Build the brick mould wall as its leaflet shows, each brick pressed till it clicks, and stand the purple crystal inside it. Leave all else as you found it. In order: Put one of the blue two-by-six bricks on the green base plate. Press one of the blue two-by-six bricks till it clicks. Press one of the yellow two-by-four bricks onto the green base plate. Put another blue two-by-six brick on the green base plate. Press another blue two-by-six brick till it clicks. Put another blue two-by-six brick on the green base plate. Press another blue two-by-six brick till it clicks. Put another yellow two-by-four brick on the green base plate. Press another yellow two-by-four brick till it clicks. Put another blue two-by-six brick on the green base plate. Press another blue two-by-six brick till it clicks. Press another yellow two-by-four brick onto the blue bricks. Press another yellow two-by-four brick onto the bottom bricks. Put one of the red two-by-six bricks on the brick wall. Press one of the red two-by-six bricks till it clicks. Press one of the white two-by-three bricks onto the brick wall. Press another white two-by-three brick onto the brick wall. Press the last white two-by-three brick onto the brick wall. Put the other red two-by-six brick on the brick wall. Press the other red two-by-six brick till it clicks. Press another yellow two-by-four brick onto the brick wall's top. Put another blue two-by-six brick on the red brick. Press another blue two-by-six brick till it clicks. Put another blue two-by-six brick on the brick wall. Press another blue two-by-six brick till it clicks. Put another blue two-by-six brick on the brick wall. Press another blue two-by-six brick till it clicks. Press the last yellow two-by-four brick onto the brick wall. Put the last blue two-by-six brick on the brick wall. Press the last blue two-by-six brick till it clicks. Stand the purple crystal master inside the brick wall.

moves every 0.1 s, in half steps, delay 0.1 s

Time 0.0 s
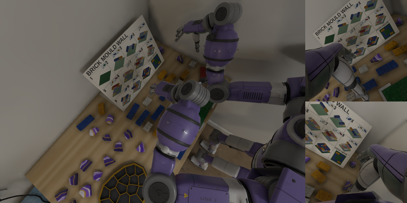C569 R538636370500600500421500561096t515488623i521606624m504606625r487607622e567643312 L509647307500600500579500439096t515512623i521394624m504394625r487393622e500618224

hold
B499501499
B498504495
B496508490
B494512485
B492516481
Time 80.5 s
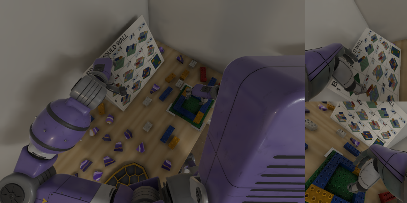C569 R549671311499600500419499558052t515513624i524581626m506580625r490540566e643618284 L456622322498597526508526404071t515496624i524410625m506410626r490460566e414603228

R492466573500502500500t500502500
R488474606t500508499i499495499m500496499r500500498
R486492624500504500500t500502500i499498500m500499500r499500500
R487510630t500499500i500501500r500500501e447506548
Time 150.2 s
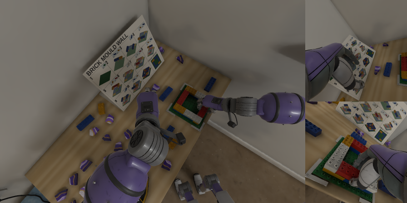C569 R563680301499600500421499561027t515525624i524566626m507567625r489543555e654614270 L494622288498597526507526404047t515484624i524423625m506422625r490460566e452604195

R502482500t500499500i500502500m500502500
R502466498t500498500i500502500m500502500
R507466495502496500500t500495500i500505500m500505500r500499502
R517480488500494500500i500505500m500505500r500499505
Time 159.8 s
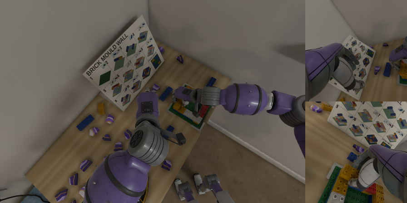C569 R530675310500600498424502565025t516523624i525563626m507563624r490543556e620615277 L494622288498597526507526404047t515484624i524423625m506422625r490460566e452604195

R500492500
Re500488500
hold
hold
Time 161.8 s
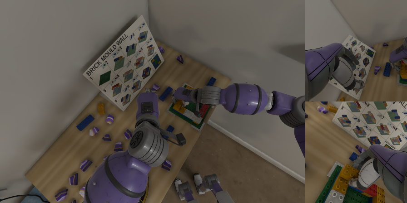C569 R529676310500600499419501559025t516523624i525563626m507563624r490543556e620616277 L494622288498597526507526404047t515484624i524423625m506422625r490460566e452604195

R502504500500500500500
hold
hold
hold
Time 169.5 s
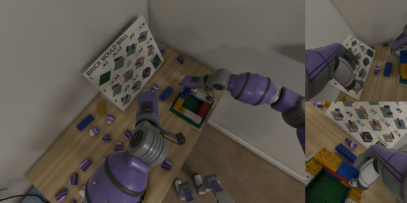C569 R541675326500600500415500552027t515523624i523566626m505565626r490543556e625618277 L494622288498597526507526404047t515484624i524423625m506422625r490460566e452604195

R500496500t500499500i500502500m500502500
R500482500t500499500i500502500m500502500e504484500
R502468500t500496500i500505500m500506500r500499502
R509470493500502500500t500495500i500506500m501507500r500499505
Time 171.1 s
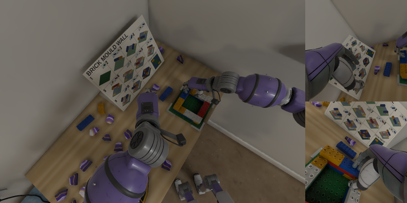C569 R546672322500600500417500557037t515520624i524571624m506572623r490540566e632615276 L494622287498597526507526404047t515484624i524423625m506422625r490460566e452604195

Rm500504504
Ri500506502
Rm500505504
R510544497i500507502 L494500505500498500500t500501500i500499500m500499500
R504524500495500494500i501507502m501505504e494498501 L472490505498494498500
R500498500500500498500m501506505 L446480506496488498500
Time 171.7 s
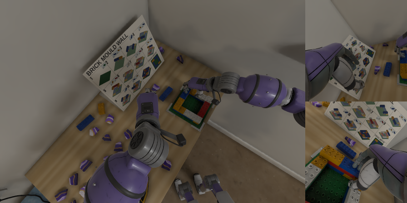C569 R547672322500600501417500556037t515520624i523572625m506572624r490540566e633615276 L494622287498597526507526404047t515484624i524422625m506422625r490460566e452604195

R498470502500500500500i501507501 L414486506492480499500i500499500
R498442502m500505502 L388502503490474499500
R502412498500502500500i500500499m499499499 L375516500490472499500
R507388495502504502500i499496499m499496497e515442494 L369526501490470499500
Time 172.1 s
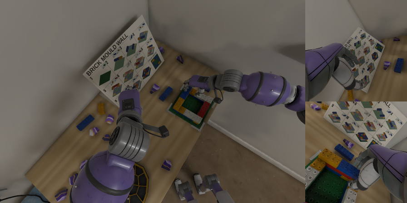C569 R547666322499600501417499556044t515520624i524579626m507578629r490540566e634612276 L477619288496598520521521404049t515485624i524421625m506421625r490460566e451604192

R515380494502506504500i499496499e521438492 L375534502492472497500e495502489
R519378492505508507500e529442487 L375542502492472497500
R527378489507512511500 L377548500492472497500
R533380486510516513500i500499500 L381558502492472497500
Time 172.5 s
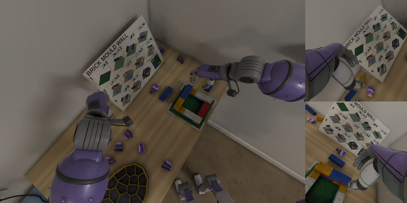C569 R549641321496600504420494560040t515520624i524575625m506574626r490540566e639600274 L450626288495599512541513410049t515485624i524421625m506421625r490460566e451605189

R540386483512518515500 L386566503492474497500
R548382480516522518500e559458467 L388574503494474497500
R558388477520526520500e566462460 L393584500494476497500
R563396473525528521500e569472456 L403592501494478499500
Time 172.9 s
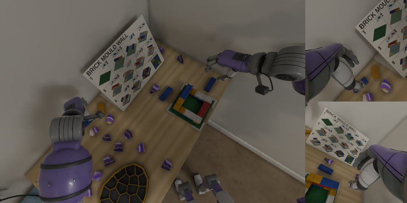C569 R557615318486598515431479569039t515520624i524574625m506574626r490540566e650591268 L425640288498600505558505419049t515485624i524421625m506421625r490460566e451608192

R571408468527532523500e569484454 L416604502496480498500
R575422467529534523500e567492452 L430610502496484498500
R567452470528532519500 L450608502498488500500
R556480475526526513500 L468600504500492500500
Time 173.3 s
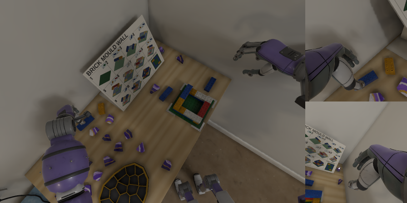C569 R572595312476589539453455576039t515520624i524574625m506574626r490540566e665587258 L406661287500600500569500428049t515485624i524421625m506421625r490460566e453614201

R533496486517516508500 L482584504
L494564503500498502500
R500502500 L498536500
hold
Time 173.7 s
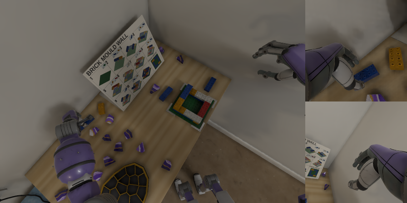C569 R579592309476581553467442574039t515520624i524574625m506574626r490540566e671589254 L402678288500600500572500431049t515485624i524421625m506421625r490460566e456621206

hold
hold
hold
hold
R498502500
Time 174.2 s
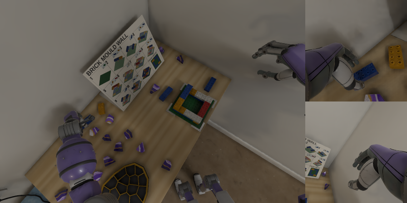C569 R579592309476582553466442574039t515520624i524574625m506574626r490540566e671589254 L402680288500600500572500431049t515485624i524421625m506421625r490460566e456622206

R498502502
R500502502
hold
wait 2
L498516502500502500500t500495500i500505500m500505500
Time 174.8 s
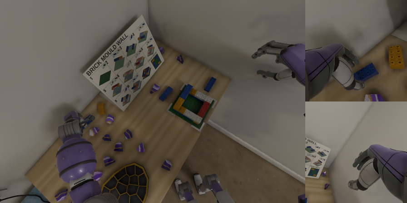C569 R579592310476582553466442574039t515520624i524574625m506574626r490540566e671589254 L402680288500600500572500431049t515485624i524421625m506421625r490460566e456622206

L496530502
L496534502500502498500t500495500i500505500m500505500
L498528502t500496500i500505500m500505500
L500516500t500496500i500505500m500505500
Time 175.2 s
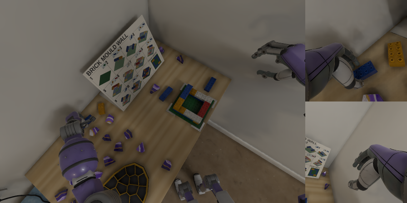C569 R579592310476582553466442574039t515520624i524574625m506574626r490540566e671589254 L401685288501600500571500430038t515480624i524427625m506427625r490460566e458625209

L502508500t500496500i500504500m500505500
Lt500496500i500504500m500505500
Lt500496500i500504500m500505500
Lt500500499i500505500m501500500
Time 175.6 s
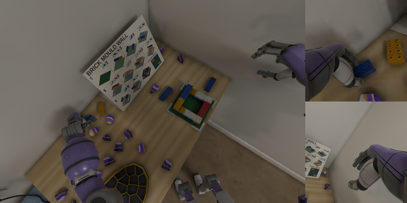C569 R579592310476582553466442574039t515520624i524574625m506574626r490540566e671589254 L401687288501600500571500430030t515477625i524431625m506432626r490460566e458625209

Lt501492498i500503499m500504498
Lt502477494i499508498m500510496r500500498
Lt504465487i498514495m499516493r500500497
L500494500t504464486i498517495m499517493r500500497
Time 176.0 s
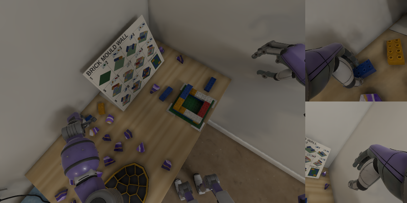C569 R579592310476582553466442574039t515520624i524574625m506574626r490540566e671589254 L401687288500600500571500430027t515475624i524433625m506433625r490460565e458625209

L500470500i497518494m499519492r500500497
L506444501500502500500r500500497e488468483
L536428502500510500500e478458462
L571430504500520500500t503465486r500499497
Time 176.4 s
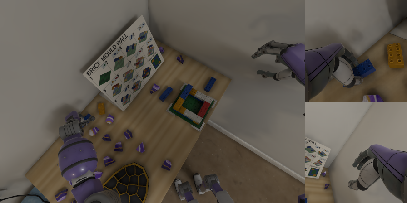C569 R579592310476582553466442574039t515520624i524574625m506574626r490540566e671589254 L402681288500600500571500429025t516474624i523433625m506434625r490460561e457622207

L599444505500528500500
L620456506500534500500
L626468508500536498500r500499498
L626476508498536498500
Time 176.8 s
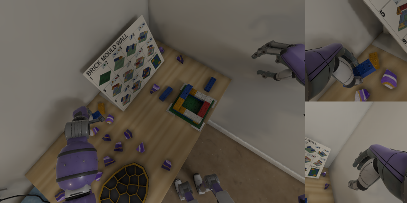C569 R579592310476582553466442574039t515520624i524574625m506574626r490540566e671589254 L424667290499600501553501416025t516474624i523433625m506434625r490459558e451616194

L628482507498536498500e497488490
L632484509500538498500
L630488507500538498500i499518494r500499499
L628490507500538498500
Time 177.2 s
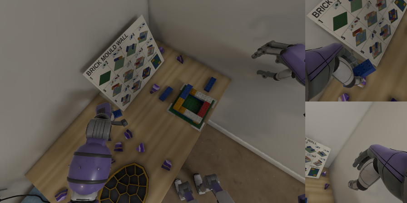C569 R579592310476582552466442574039t515520624i524574625m506574626r490540566e671589254 L448664291499600500532501405025t516474624i523433625m506434625r490458557e451614193

L628492509500538498500
L630494509498538498500
L630496509498536498500e513498541
L630496507500536498500e515494545
